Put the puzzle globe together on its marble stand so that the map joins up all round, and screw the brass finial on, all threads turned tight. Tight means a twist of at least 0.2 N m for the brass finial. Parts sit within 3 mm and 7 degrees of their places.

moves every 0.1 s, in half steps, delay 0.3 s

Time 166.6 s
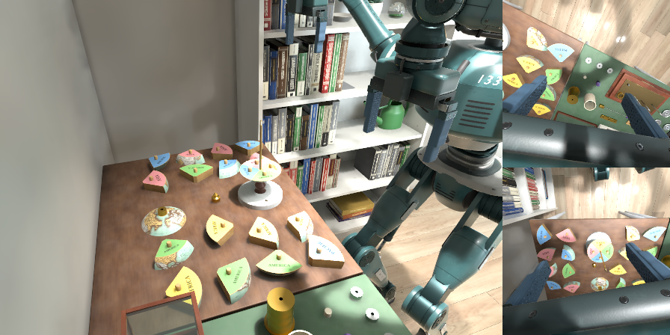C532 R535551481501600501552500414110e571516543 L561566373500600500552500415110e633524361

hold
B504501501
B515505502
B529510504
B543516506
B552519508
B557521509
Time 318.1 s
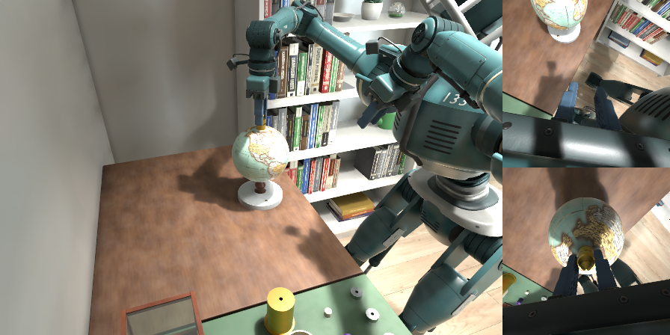C532 R507592454500600500541500591023e537538523 L562577418473588540583500556026e581540322

hold
hold
R500500498498502500518
hold
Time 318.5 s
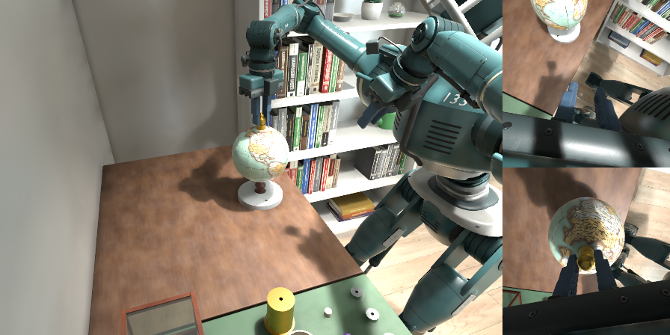C532 R507593454500600500575500566023e538536522 L562577418473588540583500557026e581540322

hold
hold
R500496500
R500482500
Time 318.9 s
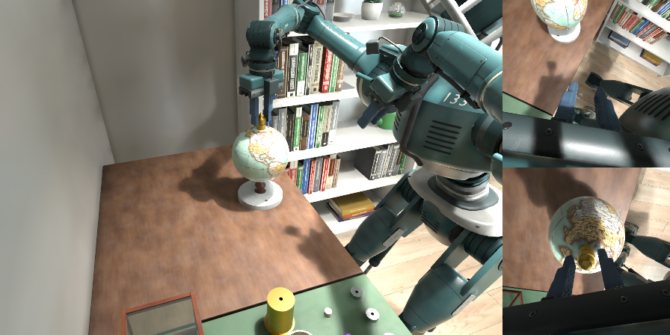C532 R507592454500600500576500565038e538536522 L562577418473588540582500557026e581540322

R500466502
R502452506
R503444514e516480503
R508446531
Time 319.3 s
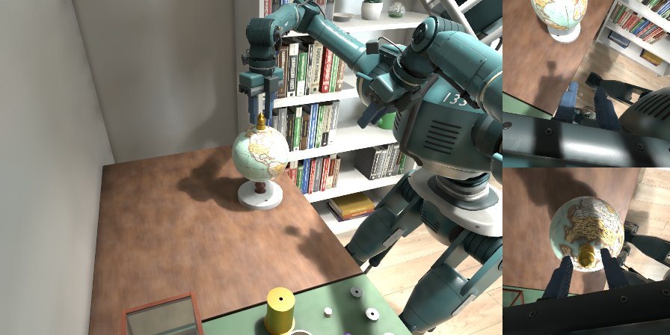C532 R507590454500600499576500565041e538536522 L562577418473588540583500557026e581540322

R511452545
R512466553
R510478551
R507488539502500500500
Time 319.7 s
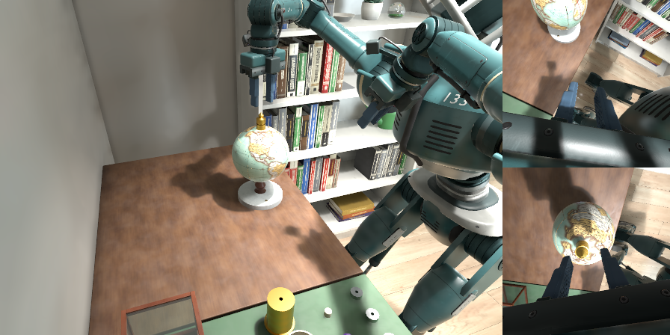C532 R508579459500600499576500565041e541533524 L562577418473588540583500556026e581540322

R504494524
R503498510
hold
hold
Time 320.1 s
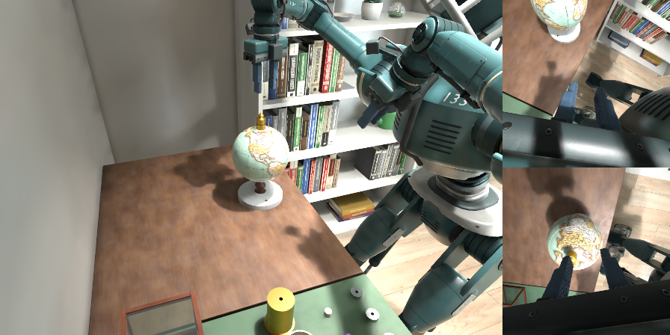C532 R510575468500600500576500565041e546536531 L562577418473588540583500556026e581540322

hold
hold
hold
hold
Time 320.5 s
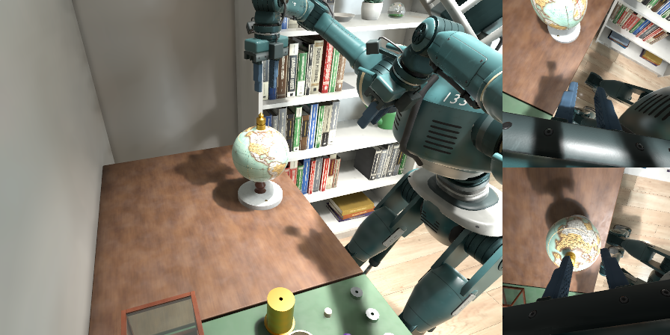C532 R510575469500600500576500565041e547536532 L562577418473588540582500557026e581540322

hold
hold
hold
hold
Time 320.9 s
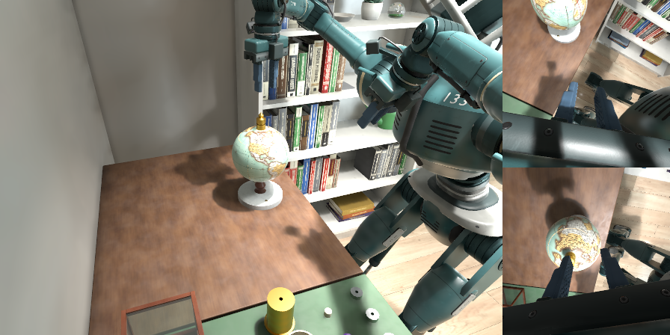C532 R510575469500600500576500565041e547536532 L562577418473588540583500557026e581540322

done
